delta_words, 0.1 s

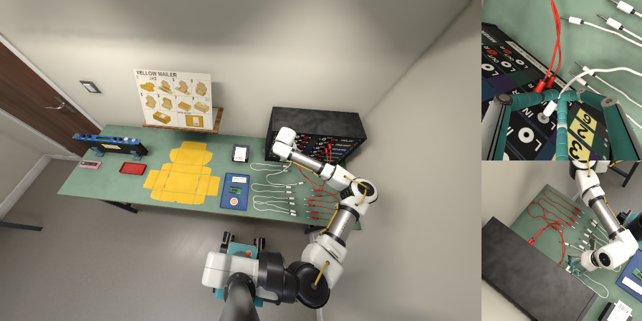R 313 865 533, 36 92 19, -93 34 10, 1, tips 0 -11 200, 4 2 200, -4 3 201. Base. Camera 1859, 0 86 51, 100 0 0

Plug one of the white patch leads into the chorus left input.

R right 1 down 1 away 4 tipaway 13 ccw 4 tipright 1 open 20t500519492i477487488m525485487 B500500500
